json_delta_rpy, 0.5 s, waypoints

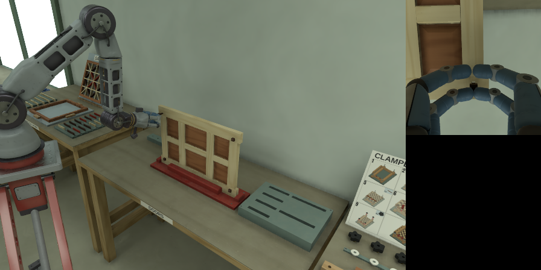R 267 -568 286, 37 -88 -31, 92 39 0, 1, tips 19 -10 130, 18 7 131, -18 7 131, -18 -8 131. Base. Camera -993 -146 872, 79 -42 -45, -46 -89 1

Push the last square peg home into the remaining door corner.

{"arm": {"position": {"x": 11.7, "y": -28.0, "z": 0.1}, "grip": 0.00, "thumb": {"thumb_x": 0.0, "thumb_y": 4.5, "thumb_z": -1.3}, "index": {"index_x": 0.0, "index_y": -5.6, "index_z": -1.4}, "middle": {"middle_x": 0.0, "middle_y": -6.1, "middle_z": -2.1}, "ring": {"ring_x": 0.0, "ring_y": 6.0, "ring_z": -2.0}}}
